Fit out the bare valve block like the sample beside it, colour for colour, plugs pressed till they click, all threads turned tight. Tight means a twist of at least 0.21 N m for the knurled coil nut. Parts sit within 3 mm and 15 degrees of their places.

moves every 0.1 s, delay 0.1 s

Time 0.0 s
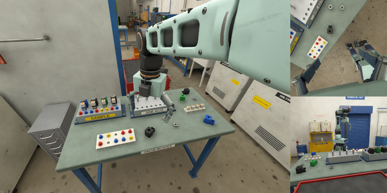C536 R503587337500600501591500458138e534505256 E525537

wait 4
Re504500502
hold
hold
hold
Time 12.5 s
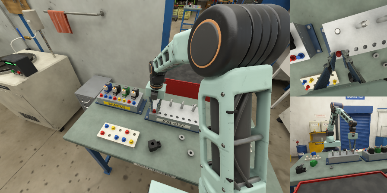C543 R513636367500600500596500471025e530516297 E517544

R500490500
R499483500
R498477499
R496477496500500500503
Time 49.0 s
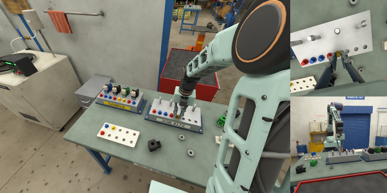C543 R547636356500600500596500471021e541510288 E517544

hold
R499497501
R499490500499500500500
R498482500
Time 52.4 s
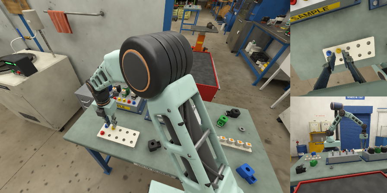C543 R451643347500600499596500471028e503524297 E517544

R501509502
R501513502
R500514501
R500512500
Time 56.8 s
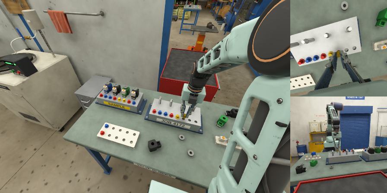C543 R555631354500600500596500471014e544509285 E517544

R500500499
hold
R500500500
hold
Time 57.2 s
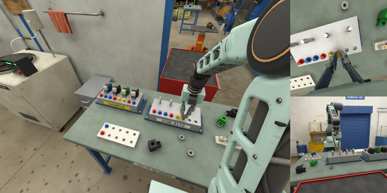C543 R555631354500600500596500471014e543509285 E517544

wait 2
R500505500
R500509499
R500512499
R500513500
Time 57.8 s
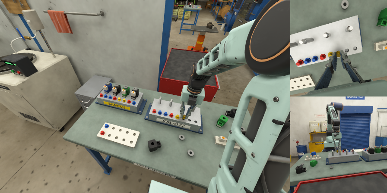C543 R555632354500600500596500471014e544509286 E517544

R500514500
R500515501500500500500
R500511501
R500505501
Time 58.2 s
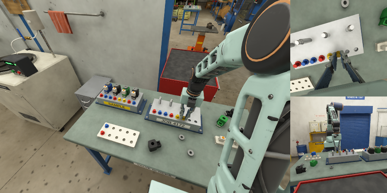C543 R555636354500600500596500471015e544510288 E517544

R500501500
R500498500
hold
hold
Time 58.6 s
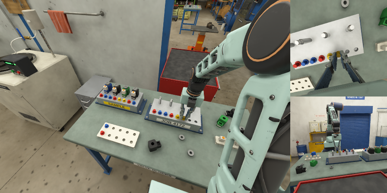C543 R555636353500600500596500471014e544510287 E517544

R500500500
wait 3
R500500500500500500510
hold
hold
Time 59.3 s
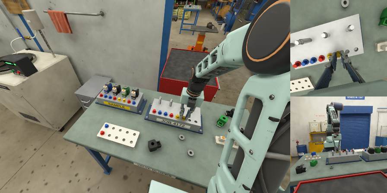C543 R555636354500600500596500471021e544510287 E517544

hold
hold
R499494500
R499486500
R499478500
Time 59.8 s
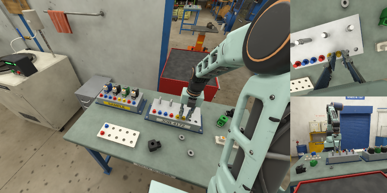C543 R555635353500600500596500471025e544510287 E517544

R497475500500500500503
R490480499
R481489497
R469496497
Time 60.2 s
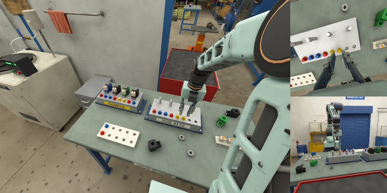C543 R553625353500600500596500471028e542507281 E517544

R460502495
R453504494
R450504494
R447505493
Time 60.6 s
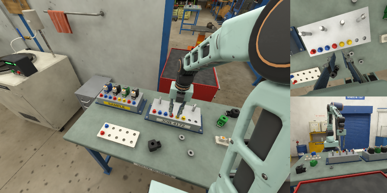C543 R537625351500600500596500471028e538506279 E517544

R447505493
R447505493
R448505494
R448505493
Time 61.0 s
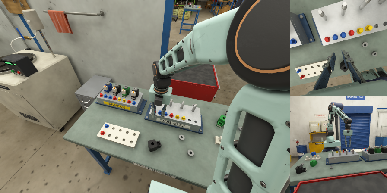C543 R514627349501600500596500471028e533507280 E517544

R449505493
R447504493
R447505493
R447505493
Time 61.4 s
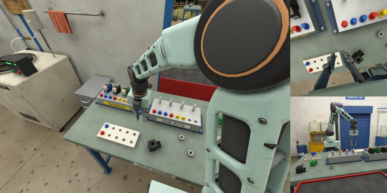C543 R491629346500600500596500471028e525509283 E517544

R448505494
R448505494500500500500
R449505493
R449505493
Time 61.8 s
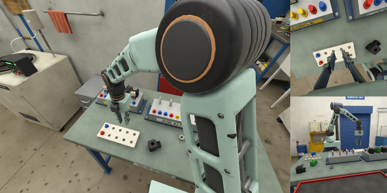C543 R468631343501600500596499471028e515514288 E517544

R450505493
R455506494
R462507495
R472513496
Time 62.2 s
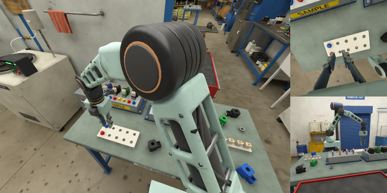C543 R449633341501600500596499471028e504520292 E517544

R483521498
R491520500
R497514500
R500506500
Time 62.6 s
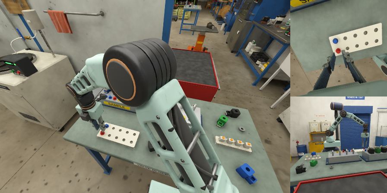C543 R437641339501600499596499471028e497526295 E517544

hold
hold
hold
hold
R500505500
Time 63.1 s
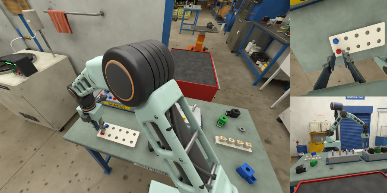C543 R437643339500600500596500471028e496526295 E517544

R500510500
R500513500
R500514500
R500512500
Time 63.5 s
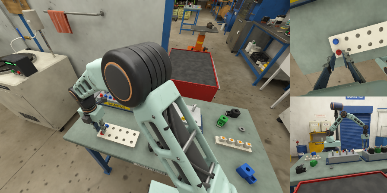C543 R437645339500600500596500471028e495528296 E517544

R500509500
hold
hold
R500500500500500500479
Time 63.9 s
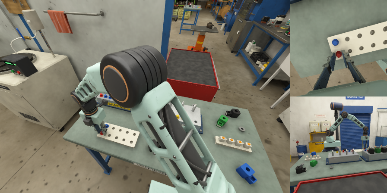C543 R437650339500600500596500471028e494530297 E517544

hold
hold
hold
hold
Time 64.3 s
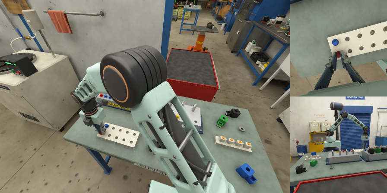C543 R437650339500600500596500471015e494530297 E517544

hold
R500499500
R500493500
R500486500
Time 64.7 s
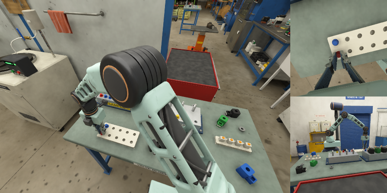C543 R437650339500600500596500471014e494530297 E517544

R504479500
R509477501
R519481502
R530487503
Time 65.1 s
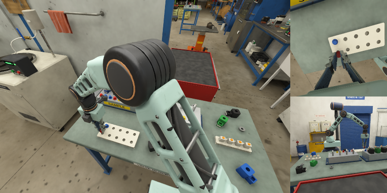C543 R439642340500600500596500470014e498525295 E517544

R541491504
R548491505
R551491506
R552491506
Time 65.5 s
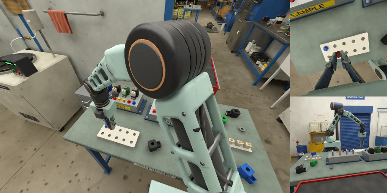C543 R455637341500600500596500471014e508518292 E517544

R552491505
R552491505
R551491505
R552491506
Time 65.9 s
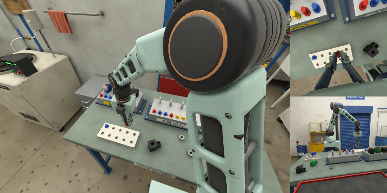C543 R478633343500600500596500471014e520511286 E517544

R553491506
R551491505499500500500
R551491505
R552491505
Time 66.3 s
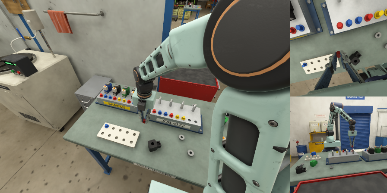C543 R501629345500600500596500471014e529508281 E517544

R552491506
R551491506
R553491505
R551491505
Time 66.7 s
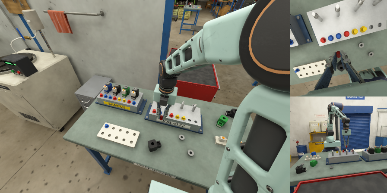C543 R524625348500600499596500471014e536506277 E517544

R552491506
R552492506
R545493505501500500500
R539495504
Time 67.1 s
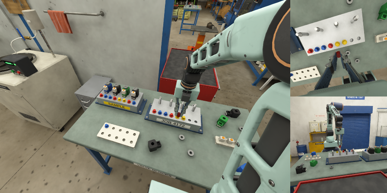C543 R547622350500600499596500471014e541506276 E517544

R533501503
R526510502
R516519502
R507524501
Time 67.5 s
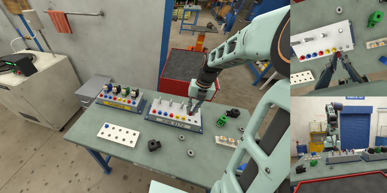C543 R561622351499600500596501471014e545506279 E517544

R502521500
R500513500
R499506500
hold
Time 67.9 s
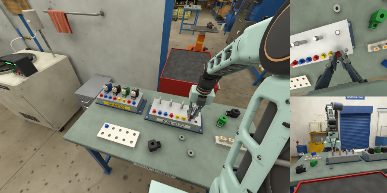C543 R563631351500600500596500471014e546508283 E517544

hold
hold
hold
R500504500
R500509500
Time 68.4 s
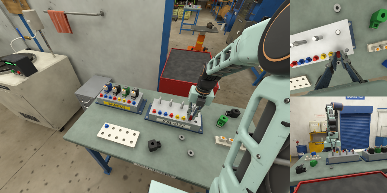C543 R563631351500600500596500471014e546508284 E517544

R500513500
R500514499
R500513499
R500513500
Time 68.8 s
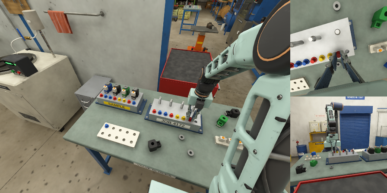C543 R563635351500600501596500471014e547510287 E517544

R500508500
R500504500
R500500500
R499497500
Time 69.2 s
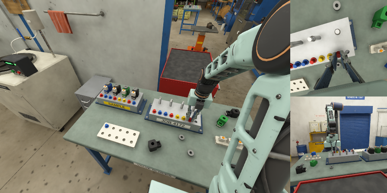C543 R563636351500600501596500471014e547510287 E517544

hold
hold
R500500500
hold
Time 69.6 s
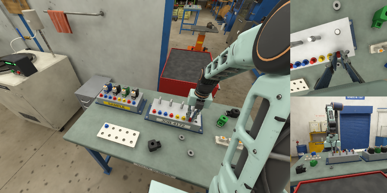C543 R563636351500600500596500471014e546510286 E517544

hold
hold
R500500499500500500510
hold
hold
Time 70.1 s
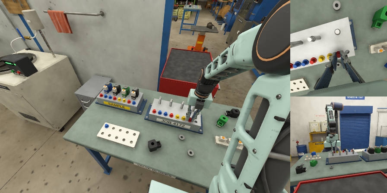C543 R563636351500600500596500471016e547510286 E517544

R500500500
hold
R499494501
R499485501
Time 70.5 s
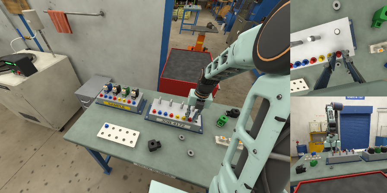C543 R563636351500600500596500471024e546510286 E517544

R498477500
R497474500500500500503
R489479500
R479488500
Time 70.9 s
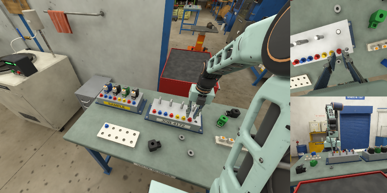C543 R563627351500600500596500471027e545507281 E517544

R467497500
R458501500
R451503500
R447503500
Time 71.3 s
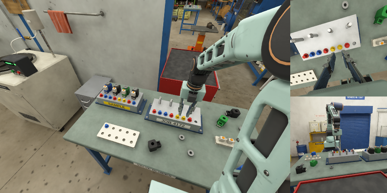C543 R549624351500600500596500471028e542506278 E517544

R445504499
R446504499
R445504499
R445504500
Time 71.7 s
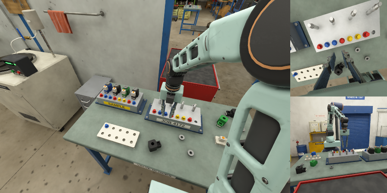C543 R526626351500600500596500471028e536507280 E517544

R446504500
R446504499
R446504499
R446504499500500500500
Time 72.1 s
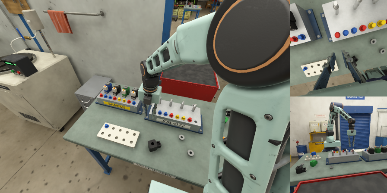C543 R502628351500600500596500471028e529509284 E517544

R446504500
R445504499
R447504499
R446503499
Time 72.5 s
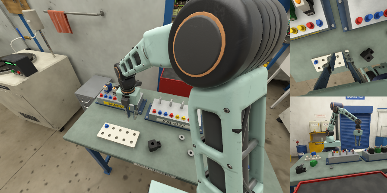C543 R478629351501600500596499471028e519513290 E517544

R447504500
R448504500
R453507500
R459511499
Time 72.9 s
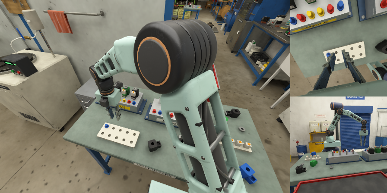C543 R458631351501600500596499471028e508520295 E517544

R471519499
R483525500
R492522501
R497515500
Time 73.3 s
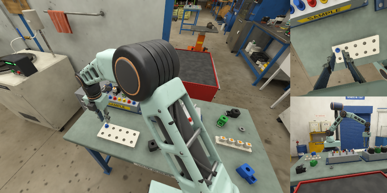C543 R441638351501600499596499471028e499528300 E517544

R500508500
hold
hold
hold
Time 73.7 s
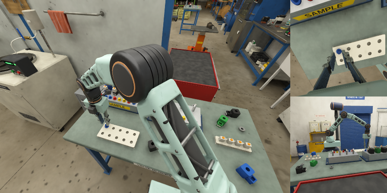C543 R440643351500600500596500471028e497530301 E517544

hold
R501504499
R501509499
R501513500
R500514500
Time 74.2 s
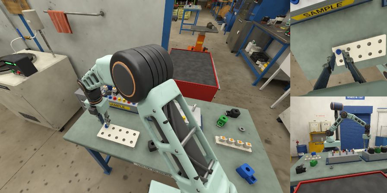C543 R441644351500600500596500471028e497530301 E517544

R500512500
R500509500
hold
hold
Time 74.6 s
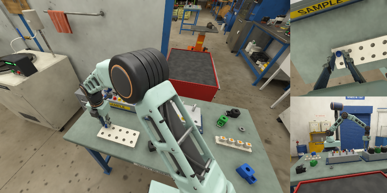C543 R441650351500600500596500471028e496532302 E517544

R500500500500500500479
hold
hold
hold
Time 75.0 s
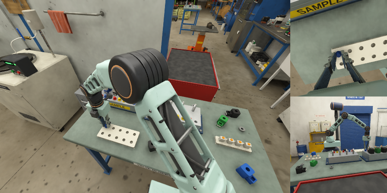C543 R441650351500600500596500471016e496533302 E517544

hold
hold
R500499500
R500493500
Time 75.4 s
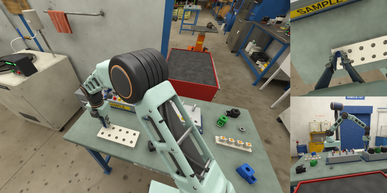C543 R441650351500600500596500471014e496533302 E517544

R501485500
R504474500
R509467500
R521470499
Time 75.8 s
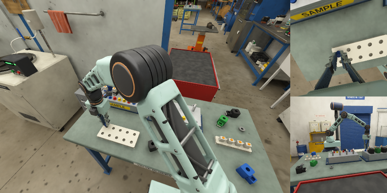C543 R442644351500600500596500471014e498529300 E517544

R532478499
R542486500
R549491500
R553493500
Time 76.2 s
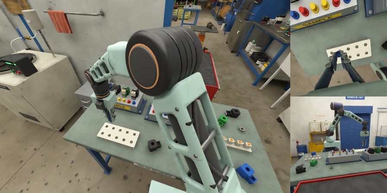C543 R454633350499600500596501471014e507521295 E517544

R553493500
R553493500
R553493499
R554493499
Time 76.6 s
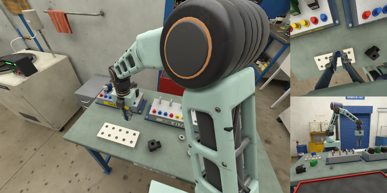C543 R478630350499600500596501471014e520513290 E517544

R554493500
R553493500
R554493500
R553493499
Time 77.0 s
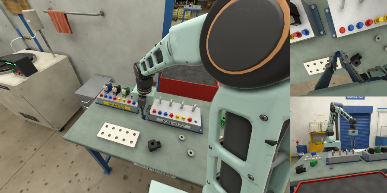C543 R498628350500600500596501471014e529508283 E517544

R554494499
R553494500
R553493500
R554493500
